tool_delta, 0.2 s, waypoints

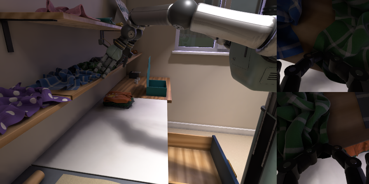R -140 169 1008, -53 81 23, 40 0 92, 0, tips 0 -9 145, 23 86 142, 0 6 148, -23 82 144. L -184 169 835, -58 81 -5, -7 1 100, 0, tips 0 9 145, 23 -85 142, 0 -6 148, -23 -80 144. Base. Camera 1268, 1 32 95, 100 -2 0

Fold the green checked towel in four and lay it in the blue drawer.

R502501488500500500501t500531480i500498501m500454462r500498501 L502499487500500500500t500472483i500500500m500543466r500504502 B500500500
